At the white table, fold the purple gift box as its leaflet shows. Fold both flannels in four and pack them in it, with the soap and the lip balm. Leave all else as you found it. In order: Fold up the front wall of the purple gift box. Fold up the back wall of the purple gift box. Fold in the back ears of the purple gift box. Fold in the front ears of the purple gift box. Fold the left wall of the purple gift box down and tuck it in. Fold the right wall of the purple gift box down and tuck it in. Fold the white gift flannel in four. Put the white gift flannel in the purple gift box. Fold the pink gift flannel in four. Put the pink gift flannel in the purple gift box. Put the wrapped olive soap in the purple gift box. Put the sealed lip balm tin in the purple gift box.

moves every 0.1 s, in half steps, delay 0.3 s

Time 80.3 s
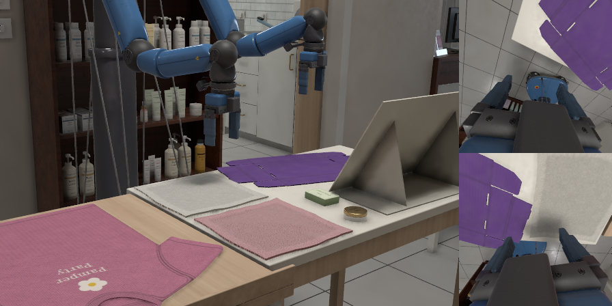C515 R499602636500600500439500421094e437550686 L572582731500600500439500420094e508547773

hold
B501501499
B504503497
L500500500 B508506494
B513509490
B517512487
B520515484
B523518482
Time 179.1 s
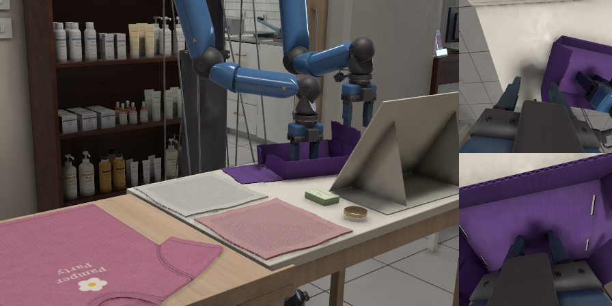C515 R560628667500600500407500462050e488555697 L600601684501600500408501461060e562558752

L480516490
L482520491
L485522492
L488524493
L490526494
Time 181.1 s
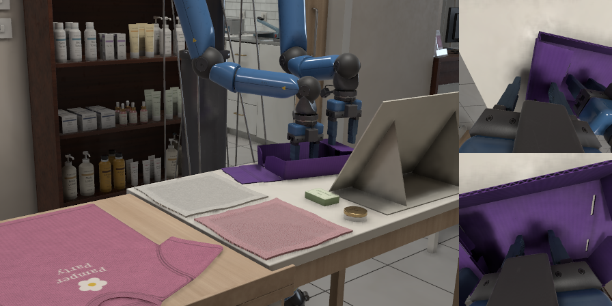C515 R560628667500600500407500462050e488555697 L590612680500600500408500461060e560558753

L503526501502500499488
L503530501
L504534503501500497483
L506530504503500496500
R498510501 L505518502501500497495
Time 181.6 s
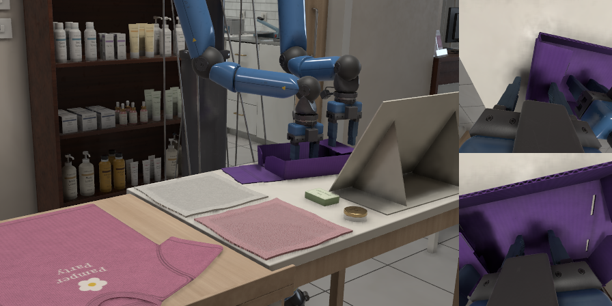C515 R560628667500600500407500462050e488555697 L589614680499600499408498461054e560558753

L505514502
L505512502502500499496
L505512502
hold
L503506501
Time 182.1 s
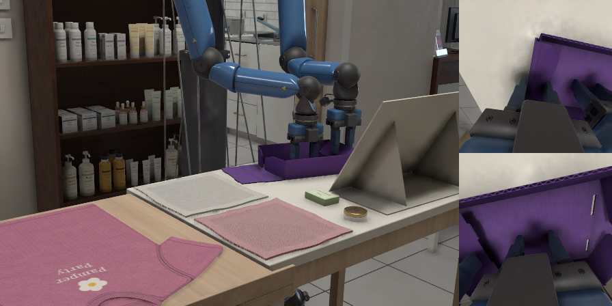C515 R560628667500600500407500462050e488556697 L590619680500600499408500461034e559558754

hold
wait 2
L503504501500500500493
L504506503500500500488
L505508502
L506510504502500499490
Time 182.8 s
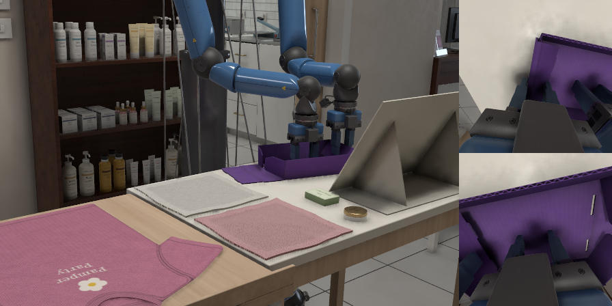C515 R560628667500600500407500462050e488555697 L590620680500600500408500461034e560558754

L505512502502500499492
L505514502500500500490
L504514503
L504516503501500502492
L505516502
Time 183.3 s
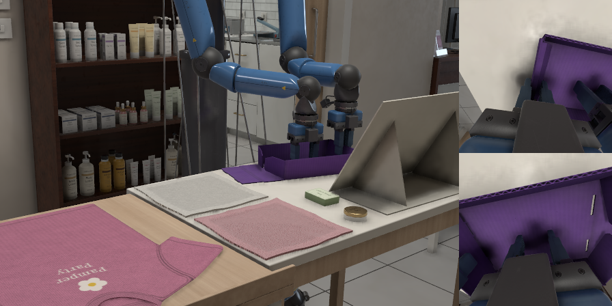C515 R560628667500600500407500462050e488555697 L591621681501600500408501461019e560558754

L505516502502500499493
L506516504502500499493
L506518504502500499494
hold
hold
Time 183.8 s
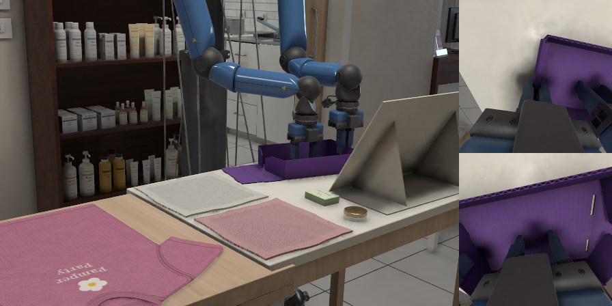C515 R560628667500600500407500462050e488555697 L592621681500600499408499461013e560558754

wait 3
L504514503
L504510503
L503506501
L503504501
L501500502
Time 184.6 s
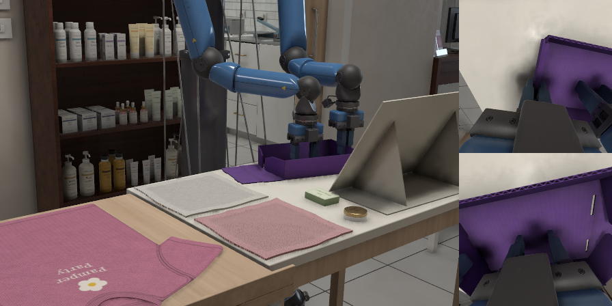C515 R560628667500600500407500462050e488555697 L592621681500600499408500461012e560558754

hold
L503500501
hold
L503500501
hold
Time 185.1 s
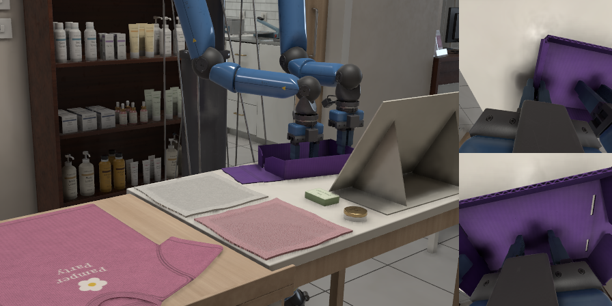C515 R560628667500600500407500462050e487556697 L592620681500600499408500461011e560558754

hold
L503500501503500496500
L504500503504500494500
L505500502504500494500
L505500502504500494500
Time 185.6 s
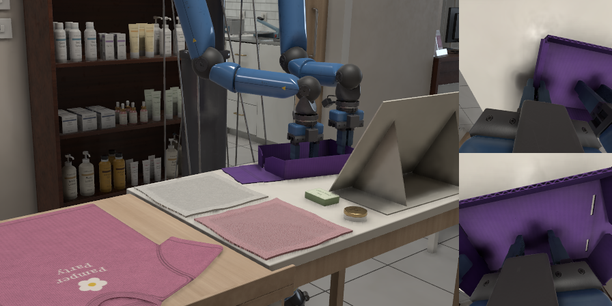C515 R560628667500600500407500462050e488556697 L592620681500600500408500461011e560558754

L505502502504500494500
L505502502504500494500
hold
L504504500503500496500
L504506500
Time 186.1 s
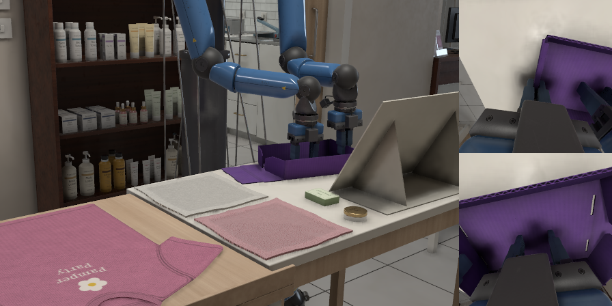C515 R560628667500600500408500462050e488555697 L592620681506600502408506462010e559558754

L504510500
L504512500
L505516502
L505518502
hold
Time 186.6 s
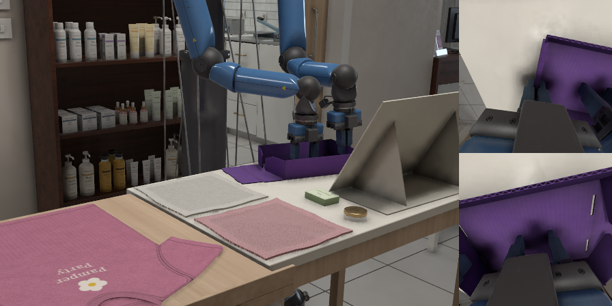C515 R560628667500600500408500462050e488555697 L593620681508600503408508462010e559558754

L505520502
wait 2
R498508501505500496500 L505518502503498496500
R498506501506500488500 L505518502504498494500
R498506501507500486500 L505518502505500491500
R498506501508500485500 L508518503506500488500
R498506501509500482500 L508518503507500486500
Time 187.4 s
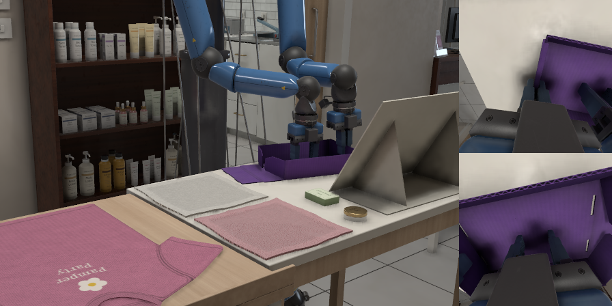C515 R560628667502600500408502462050e487556697 L593620681508600503408509461011e559558754

R498506501509500482500 L510516502508500485500
R498506501507500486500 L511516504507500486500
R500508500505500491500 L511516504507500486500
R500508500504500494500 L511516504507500486500
R500508500505500496500 L511516504507500488500
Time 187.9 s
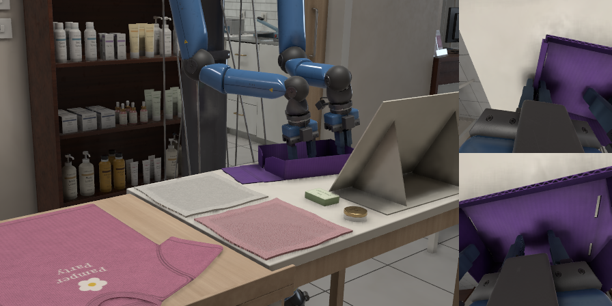C515 R560627667517598507409518462049e480557699 L593620682517598507409519462013e559558753

L511516504506498490500
hold
L511516504504500494500
hold
hold
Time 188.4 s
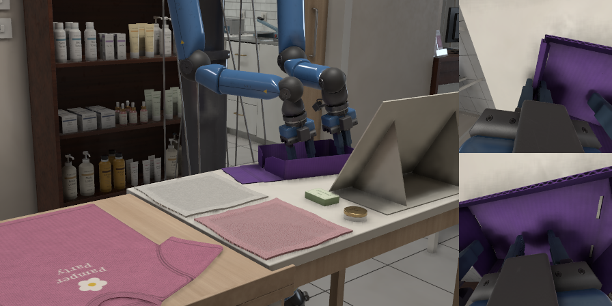C515 R560626667522597509410524463049e478558699 L593620682525596510411527463015e558558752

R500502500
R500494500
R500482500
R502472499
R496464497 L509516505
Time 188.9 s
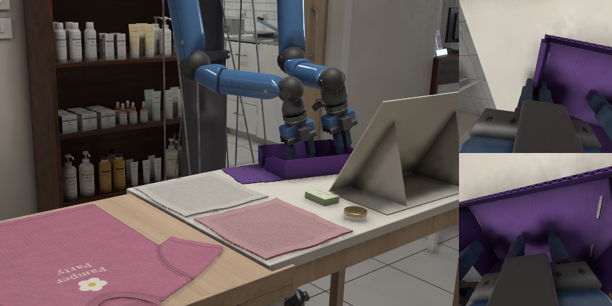C515 R560626667522597509410524463049e478558700 L593620682525596510411527463015e558558752

R490458494499500503503
R482454491498500505500
R476454487497500508504
R471462485497500508500
R465474483497498508500
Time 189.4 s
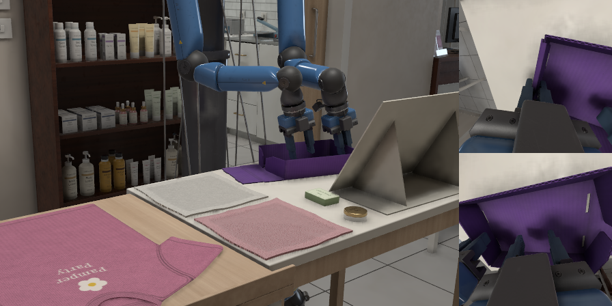C515 R558617667522597509410524463050e476558700 L593620682526596511411528463015e558558752

R457488479499498507500
R446498475499500507503 L509516505504498494500
R435502471497500508500
R425504467496500506500 L509518505505500491500
R420502467498500505500 L509518505506500488500
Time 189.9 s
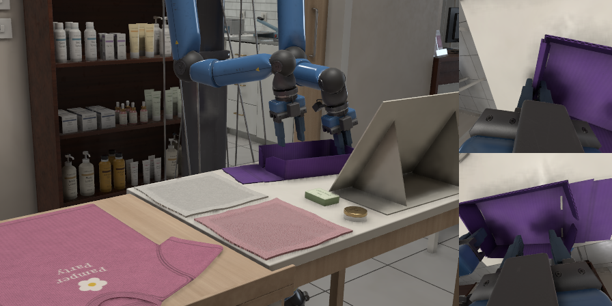C515 R548608663516599507409517462054e473559702 L593620682526596511411528463015e558558752

R423502468499500507503 L509518505506500488500
R434502469499500507500 L510518506506500488500
R448504474498500505500 L510518506506498488500
R460510481497500504500 L510518506506498488500
R469514486 L510518506507500488500
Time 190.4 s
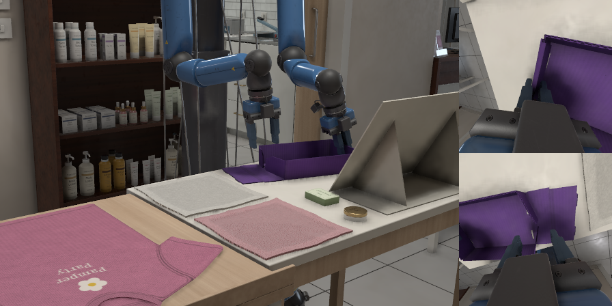C515 R527608654511599505409512461060e465559706 L594620682530594512413533464017e558558752

R476522487499500503500 L510518506506500488500
R479532488 L510518506506498490500
R481536489499500503500
R484534490 L510518506504500494500
R490528494
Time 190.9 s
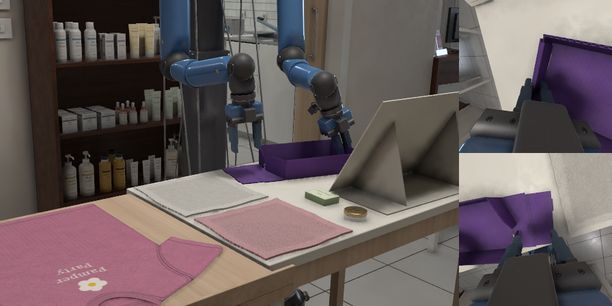C515 R516611649508600503408509461060e462559709 L594620682537592515415540465019e557558751

R496522495
R498512496
hold
hold
hold
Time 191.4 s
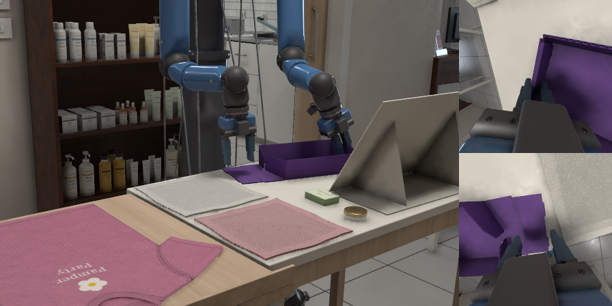C515 R511620647507600503408508461060e462559711 L594620682539591515416542465019e557558750

hold
hold
R507502497
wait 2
R504500498
hold
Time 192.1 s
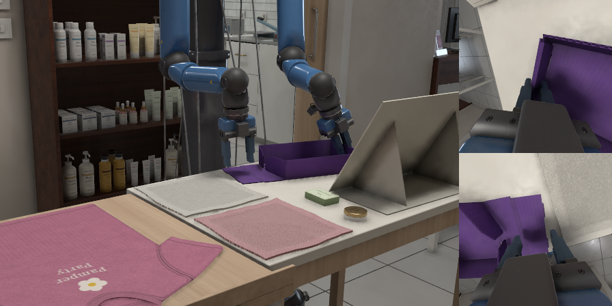C515 R512620647507600503408508461060e462559710 L594620682539591516416542465019e557558750

L510518506505498496500
L510520506504498494500
L510520506505500491500
L512522506506500490500
L512522506506498488500
L512522506506498488500
L512524506506500490500
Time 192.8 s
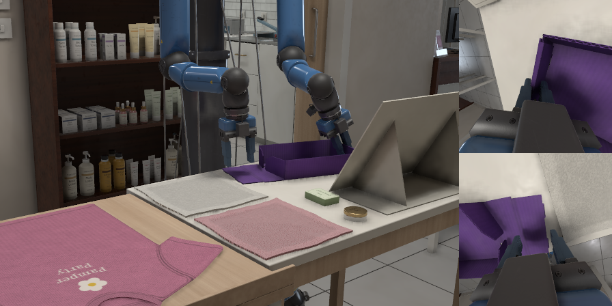C515 R512620647507600503408508461060e462559710 L594620682541590516417545465020e557558750

L512524506506500490500
hold
hold
L510524506
hold
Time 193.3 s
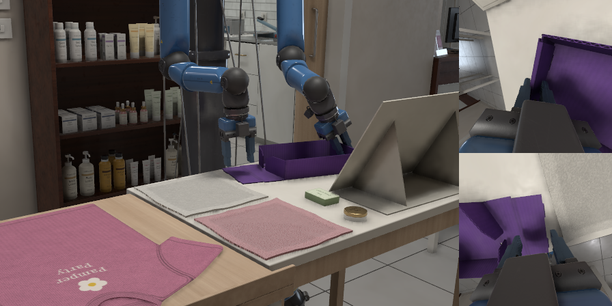C515 R512620647507600503408508461060e462559710 L594620682547586519421551466023e557557749

hold
L509518505
L505514502502500499500
L503508501
L502504499500500500510
R502500499 L502502499500500500508
L502502499501500497500
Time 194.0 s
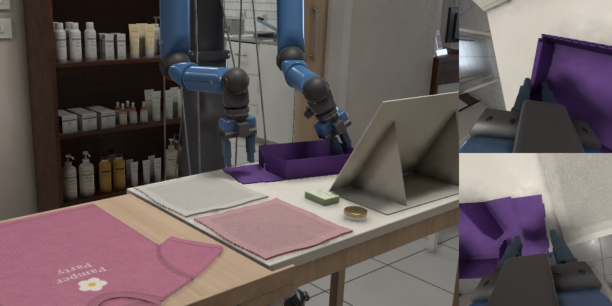C515 R512620647507600503408508461060e462559710 L594620682547586519421551467023e557558749

L502502499
hold
hold
hold
hold
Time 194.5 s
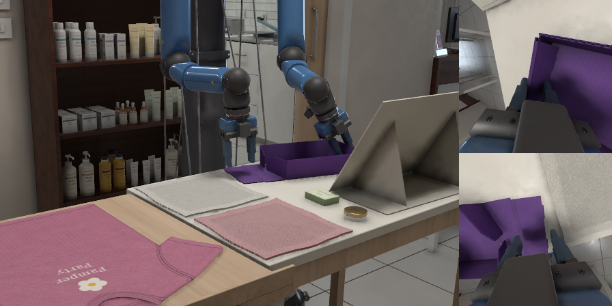C515 R512620647507600503408508461060e462559710 L594621682547586519421551467034e557558749

hold
L500500500499500503500
L497498499498500505500
L497496499498500505500
L496496497498500505500
L496498500498500505500
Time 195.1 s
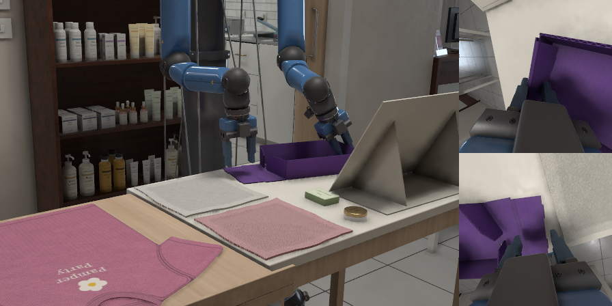C515 R512620647507600503408508461060e462559710 L594620681546587518420550466032e557557749

L496498500497500504500
L497498499499500503500
hold
hold
hold
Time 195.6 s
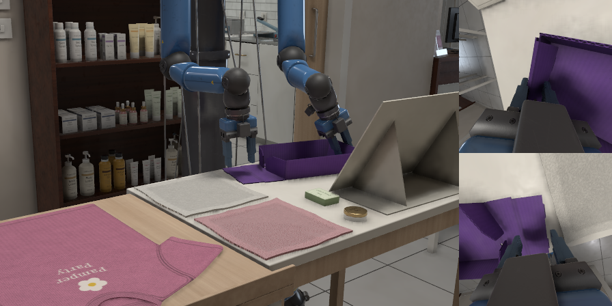C515 R512620647507600503408508461060e462559710 L593620681542589516418545465032e557558750

hold
hold
L501498502
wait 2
L498500501
hold
R500498500500500500495
R503484501501496502500
R506466504501492502500
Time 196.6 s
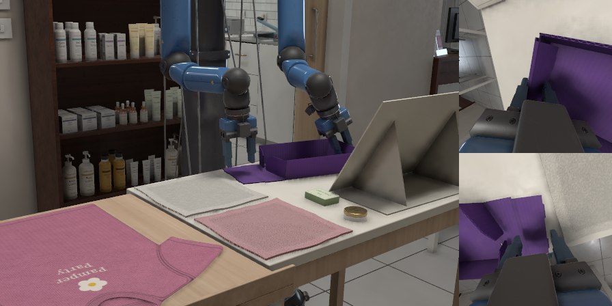C515 R512620647507600503408508461060e462559710 L593619681542589517418545466032e557558750

R510456506502488504495
R515452508502486504500
R520456508502484504495
R522464509502480504500 L500500500500500500497
R528474511503478501496 L500500500497500499496
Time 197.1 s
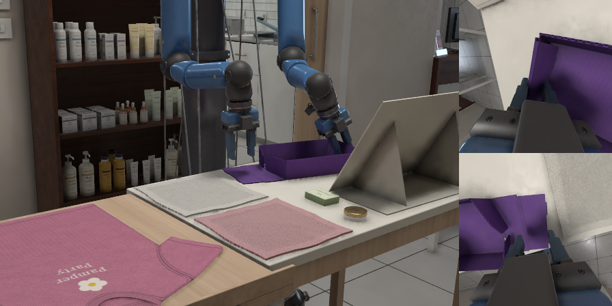C515 R513614647505600504410506456050e463559709 L593619681542589517418545466032e557558750

R536482510503478496500 L500500500494502501508
R546488509504476494496 L500500500491504500500
R555490509506474493500 L501502502487504500500
R562490508506472493496 L500502500483506501500
R569490509505470491500 L500502500481508502497
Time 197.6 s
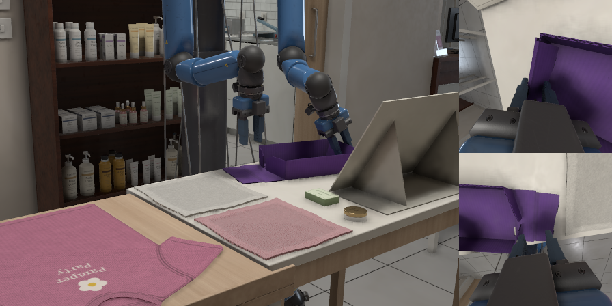C515 R521605650503600506420506440041e466559705 L593620681542590514417544465029e557558751

R573490509506468490496 L500502500479508501500
R576492510507468492500 L501504502479508501500
R576492510506468493496 L501504502481508502500
R574494511505468491500 L500504500481506502500
R572496512506470490496 L502504499481506502500
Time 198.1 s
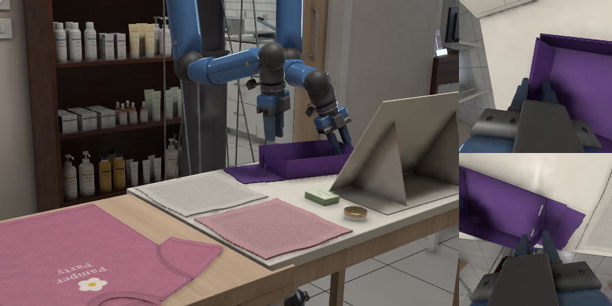C515 R538602653508599513440515421029e475558698 L593620681541591497415537464030e555559761

R569498514505472491500 L501506502486506502496
R568498517502472490496 L501506502488504503500
R569500518502472490500 L501508502490500507496
R571504519502470490496 L501508502493500508500
R573506518501468488500 L501508502493500508496
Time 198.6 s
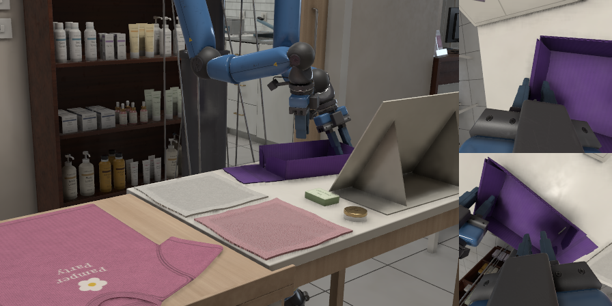C515 R558601657510597521467523408021e488554690 L593619681539590479412530464026e553559771

R573506518501470488496 L502510504493500508500
R571506519501472488500 L502510504494500507496
R567508519499474489497 L502512504498500505500
R559510516500478491500 L502512504498500505496
R546510513501486493500 L502512504499500503500
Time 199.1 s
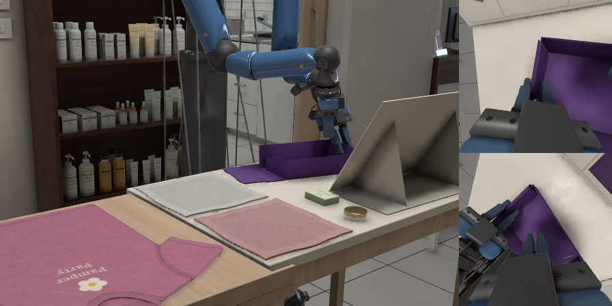C515 R578602663512596525498526403008e501549686 L593619681533589470410521462023e552559774

R536508511500490496500 L500514504500500500496
R527508509
R517510507 L500514504503500501496
R512512507 L500514504503500501505
R510510506
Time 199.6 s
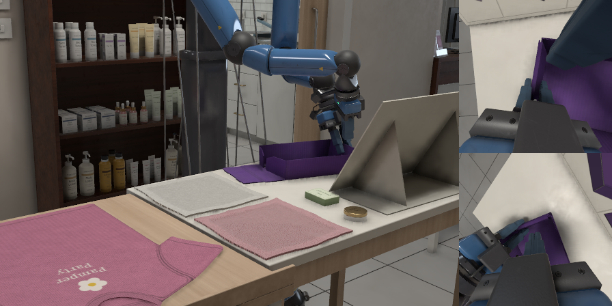C515 R592605667514595528517526405000e512542685 L593619681531589468409518462019e551559775

R509508505 L499514503501498502505
R506506504
L499514503501500502505
hold
L497514504501500502505
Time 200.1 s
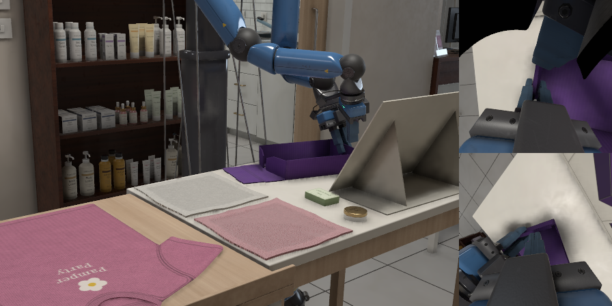C515 R596608670514595528518526405000e515540685 L594619681531590468409518462015e552559775

hold
hold
hold
R497500499
hold
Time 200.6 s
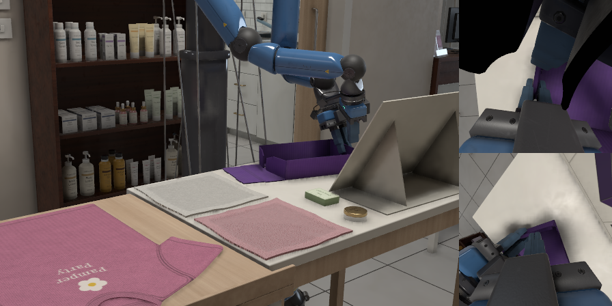C515 R596608670514595528518526405000e515540685 L594619681530590468409518463014e551559775

R497500499
hold
hold
hold
R502504499
R502510499
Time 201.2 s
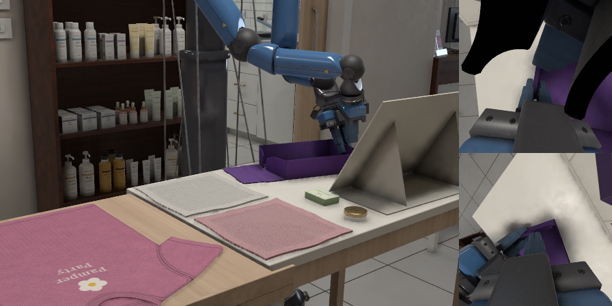C515 R596608670514595528517526405000e515540685 L594619681530590468409518463014e551559775

R502512499
R502514499
R500514500
R500512500
R502510499
R502508499
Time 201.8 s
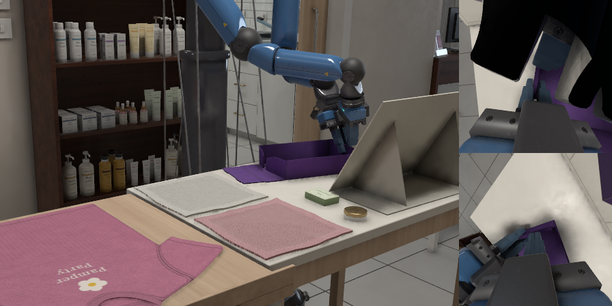C515 R596610670514595528517526405000e516540685 L594619681530590468409518463014e551559775

R500508500
R500508500
R500510500
R500512500
R500514500
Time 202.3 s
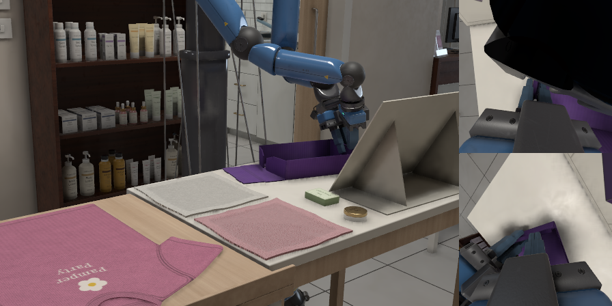C515 R596613670514595528518526405000e516539684 L594619681530590468409518463014e551559775

R501516502
hold
R501516502
hold
hold
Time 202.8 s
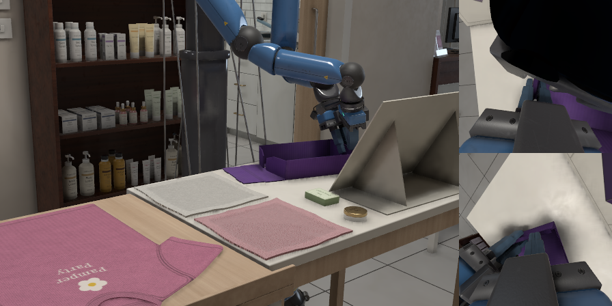C515 R596613670515595528518525405000e517539684 L594619681531590468409518463014e551559775

hold
hold
R501518502 L499514503
hold
R501520502
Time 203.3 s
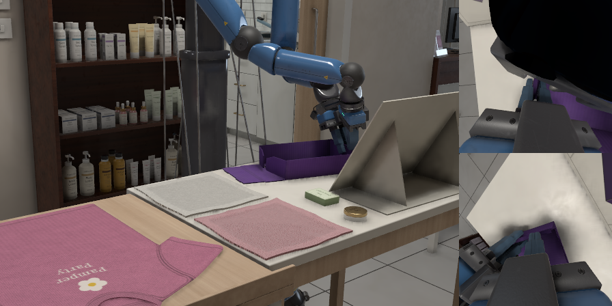C515 R596613670515595528518525405000e517539684 L594619681531589468409518463014e551559775

R501522502 L502512504
R501524502
R501526502
hold
R501528502
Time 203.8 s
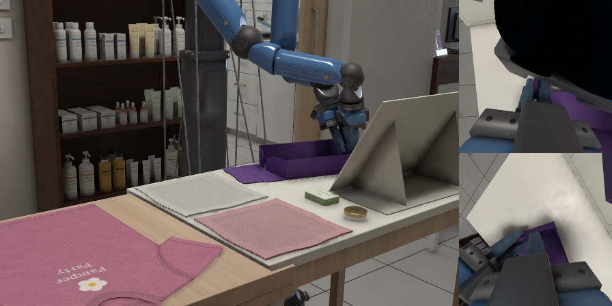C515 R596613670515595528518525405000e517539684 L594619681530590468409518463014e551559775

R501528502
R501530502 L502512504503498501500
hold
hold
hold
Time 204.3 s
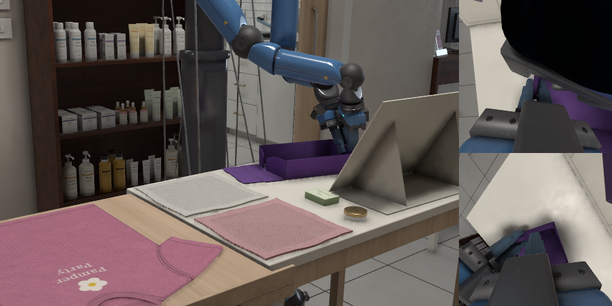C515 R596613670515595528518526405000e517538684 L594619681530590468409518463014e551559775

hold
hold
R500522500 L501508502502500499490
R498514501 L501506502500500500507
R500502500500500500500 L501504502
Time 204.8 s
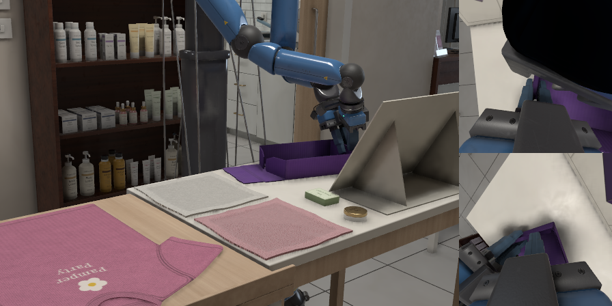C515 R596614670515595529518526405000e517538684 L594619681531590468409518463014e551559775

R500490500500500500507 L501502502502498499516
R496478497500504500500
R488470494499508503508 L500500500
R480468492500510504500
R478468491501514506504
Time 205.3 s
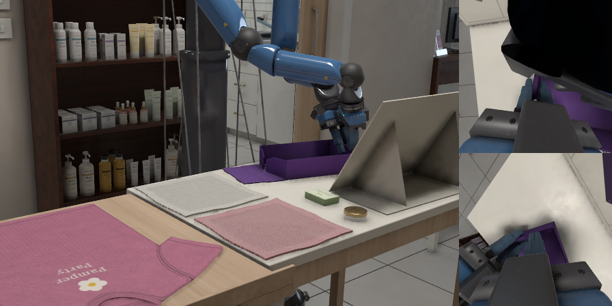C515 R596613670515595529518526405000e516540684 L594619681530590468409517462024e551559776

R474476488501516506500 L500498500
R472484487499518507507 L498496501
R463492487500520509500 L497492504500500500503
R453498485499522507506 L495490504500500500505
R439500485497524508500 L495484504501500502500
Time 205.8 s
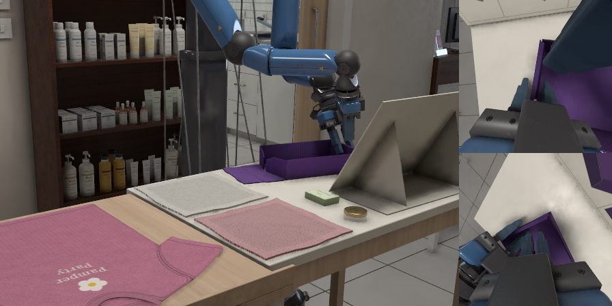C515 R591604667515595527506526404010e511543685 L594619681531590468409518462030e551559775

R428500483497528508507 L494476505504500505507
R416502482497532508500 L494472505508498507500
R409504481496534511506 L493470503509498509503
R406502480496534511500 L490476502510498511500
R404502479496534511507 L489482501511498510500
